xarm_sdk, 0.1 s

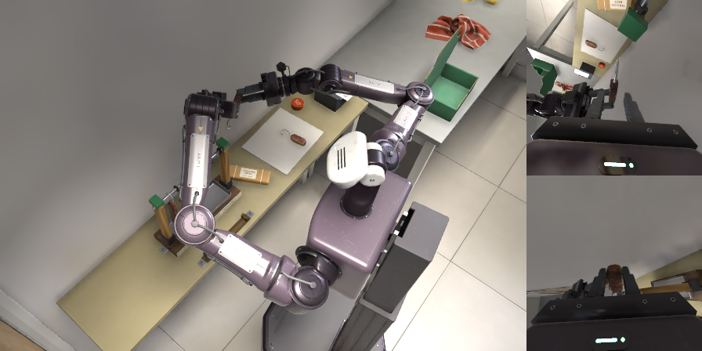R 542 -248 1151, 76 62 -18, -9 -18 -98, 29. L 535 -167 1173, 8 -70 -71, 96 25 -13, 35. Base. Camera -26 623 2230, 27 -49 -83, -86 -51 2
right.set_servo_cartesian([541.9, -248.0, 1151.1, -100.6, -4.7, -49.8])
right.set_gripper_position(222)
left.set_servo_cartesian([535.5, -167.5, 1173.4, -169.6, 44.0, 111.6])
left.set_gripper_position(270)
base.move(0.0, 0.0, 0.0)

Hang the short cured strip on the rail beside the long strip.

right.set_servo_cartesian([542.0, -248.1, 1151.2, -100.5, -4.7, -49.8])
right.set_gripper_position(199)
left.set_servo_cartesian([535.9, -171.9, 1169.5, -169.9, 44.2, 111.2])
base.move(-0.1, -0.1, 0.0)
